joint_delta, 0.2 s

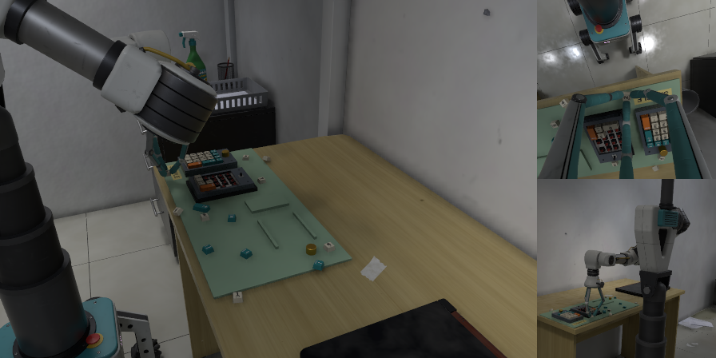R joints 56 24 -94 126 53 -94 55, 342 37 44, 0 1 -100, 68 73 0, 13, tips 0 -13 200, 12 7 200, -10 6 199. Torso joints 401. Base. Camera 222 -960 528, 32 82 -47, 93 -37 -2

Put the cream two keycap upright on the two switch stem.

R549509505494572512340487t500504499i495495498m503498499 B500500500
